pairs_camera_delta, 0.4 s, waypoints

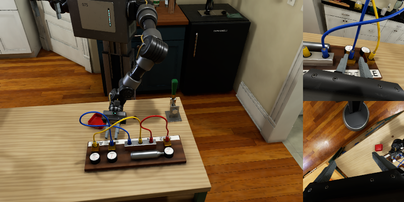R -501 -417 1128, -1 78 62, 96 18 -20, 110. L -185 163 1073, -8 87 -48, -100 -5 6, 32. Camera 879, 1 -78 -62

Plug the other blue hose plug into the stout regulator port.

R: position x=+1 y=+0 z=+0 rotation rx=+0.0 ry=-0.1 rz=+0.0 | L: position x=+2 y=-60 z=+0 rotation rx=+7.3 ry=+16.3 rz=+10.9
